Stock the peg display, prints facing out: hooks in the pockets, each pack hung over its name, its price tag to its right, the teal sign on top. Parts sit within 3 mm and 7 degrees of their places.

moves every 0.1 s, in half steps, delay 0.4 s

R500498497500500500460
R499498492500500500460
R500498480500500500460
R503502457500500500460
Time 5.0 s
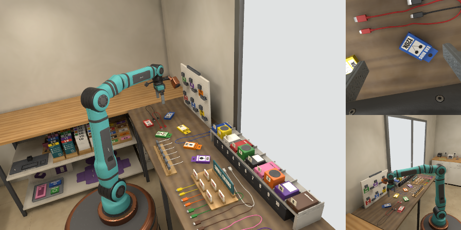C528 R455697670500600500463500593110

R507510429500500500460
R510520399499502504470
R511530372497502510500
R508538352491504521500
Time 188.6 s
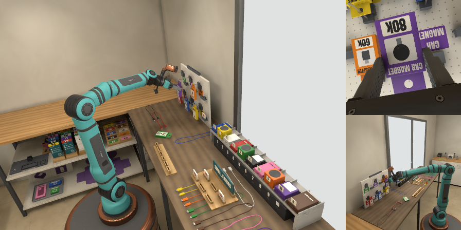C528 R491671666582550529466501594055

hold
hold
hold
hold
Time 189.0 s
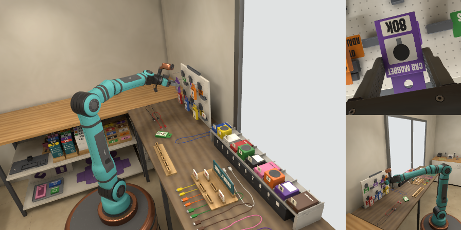C528 R489671679585542531466500594055

hold
R499498494
hold
R499496494
R499496494
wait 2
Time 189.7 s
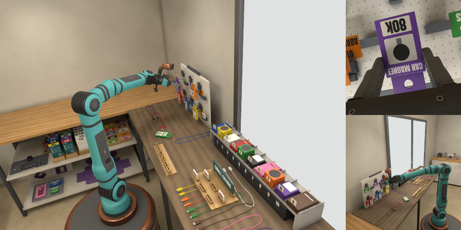C528 R489671679585542531466500594055

hold
R507498501
R515500504
R527504508
R533508510
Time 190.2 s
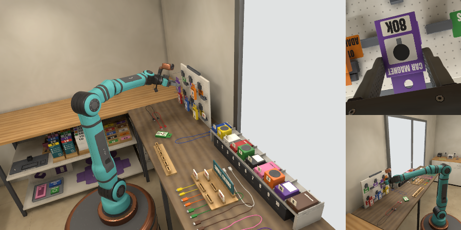C528 R489671679585542531466500594055

R537506511
R537504511
R539500512500500497500
R539502512
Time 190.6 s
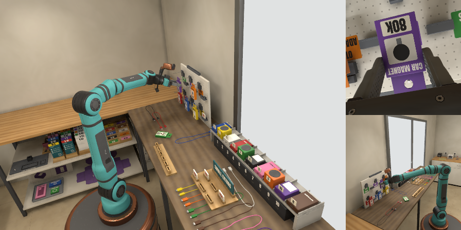C528 R492671680585542531466500594055

R535502510
R528502506
R518502503
hold
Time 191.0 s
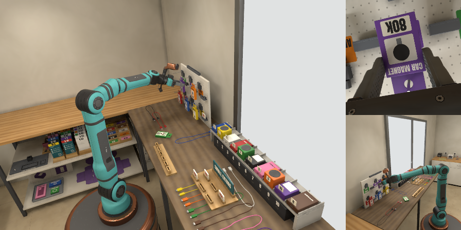C528 R498673682586541531466501594055

hold
hold
hold
R498496499500500500511
